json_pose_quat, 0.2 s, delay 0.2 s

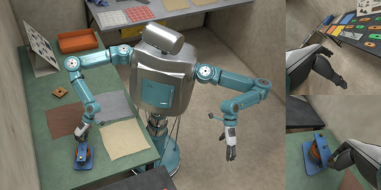R 471 -344 118, 1 0 -100, 86 -52 0, 6, tips 15 32 125, 15 60 126, 6 45 69. L 400 430 332, 0 0 -100, -88 -47 0, 96, tips 15 12 123, 21 -106 124, 4 -106 125. Base. Camera 1245 240 1512, -65 -19 -73, -32 95 3
{"right": {"position": [0.471, -0.344, 0.118], "rotation": [0.000, -0.871, -0.491, -0.004], "gripper": 0.006, "thumb": [0.015, 0.032, 0.125], "index": [0.015, 0.060, 0.126], "middle": [0.006, 0.045, 0.069]}, "left": {"position": [0.400, 0.430, 0.332], "rotation": [0.001, -0.857, 0.516, -0.001], "gripper": 0.096, "thumb": [0.015, 0.012, 0.123], "index": [0.021, -0.106, 0.124], "middle": [0.004, -0.106, 0.125]}, "base": [0.000, 0.000, 0.000]}

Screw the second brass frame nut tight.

{"right": {"gripper": 0.001, "thumb": [0.002, 0.036, 0.124], "index": [0.027, 0.056, 0.126], "middle": [0.006, 0.045, 0.068]}}
